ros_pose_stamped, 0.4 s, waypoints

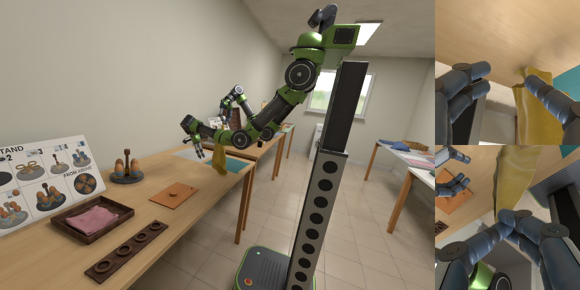R 512 -62 1179, -13 31 -94, -59 -79 -18, 0, tips 0 -3 144, 12 -2 146, -12 2 148. L 587 71 973, -36 -18 -91, 43 -90 1, 36, tips 0 27 146, 12 -26 147, -12 -26 147. Base. Camera 26 1184 1381, 37 -89 -26, -91 -41 11
right_pose: {position: {x: 0.5118, y: -0.0623, z: 1.1794}, orientation: {x: -0.939, y: 0.298, z: 0.109, w: 0.131}}
right_gripper: {position: 0.0000}
right_thumb: {thumb_x: 0.0000, thumb_y: -0.0026, thumb_z: 0.1440}
right_index: {index_x: 0.0115, index_y: -0.0016, index_z: 0.1458}
right_middle: {middle_x: -0.0115, middle_y: 0.0021, middle_z: 0.1475}
left_pose: {position: {x: 0.5867, y: 0.0707, z: 0.9728}, orientation: {x: 0.954, y: 0.215, z: -0.202, w: 0.050}}
left_gripper: {position: 0.0358}
left_thumb: {thumb_x: 0.0000, thumb_y: 0.0271, thumb_z: 0.1457}
left_index: {index_x: 0.0115, index_y: -0.0258, index_z: 0.1466}
left_middle: {middle_x: -0.0115, middle_y: -0.0258, middle_z: 0.1466}
base: {forward: 0.0000, left: 0.0000, turn_left: 0.000}

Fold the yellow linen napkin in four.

right_pose: {position: {x: 0.5068, y: -0.0469, z: 1.1838}, orientation: {x: -0.952, y: 0.258, z: 0.069, w: 0.150}}
right_thumb: {thumb_x: 0.0000, thumb_y: 0.0194, thumb_z: 0.1305}
right_index: {index_x: 0.0115, index_y: -0.0191, index_z: 0.1361}
right_middle: {middle_x: -0.0115, middle_y: -0.0192, middle_z: 0.1357}
left_pose: {position: {x: 0.5946, y: 0.0573, z: 0.9681}, orientation: {x: 0.971, y: 0.118, z: -0.205, w: 0.028}}
left_gripper: {position: 0.0359}
left_thumb: {thumb_x: 0.0000, thumb_y: 0.0265, thumb_z: 0.1456}
left_index: {index_x: 0.0115, index_y: -0.0253, index_z: 0.1465}
left_middle: {middle_x: -0.0115, middle_y: -0.0256, middle_z: 0.1465}
base: {forward: 0.0000, left: -0.0001, turn_left: 0.000}
